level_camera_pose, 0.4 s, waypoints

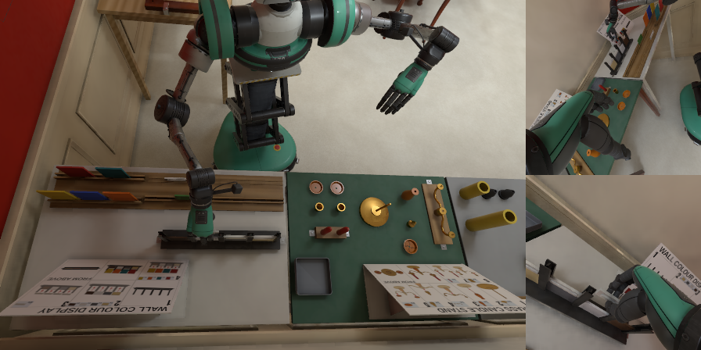R -80 931 148, 0 100 -6, 0 -6 -100, 8, tips 15 35 123, 23 58 125, 6 58 125, -10 43 56, -22 42 51. L 518 776 595, -1 100 0, 64 1 77, 90, tips 15 6 125, 21 -99 125, 4 -99 125, -12 -100 122, -28 -100 105. Base. Camera 1083, 10 93 35, 99 -10 0
R480733287500600494500494400008t500500500i500500500m500500500r500500500l500500500 L629694399499600500564501577090t500500500i500500500m500500500r500500500l500500500 B500500500

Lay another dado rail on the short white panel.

R480734286499600492500492400000t501513495i498492498m500494497r500500499
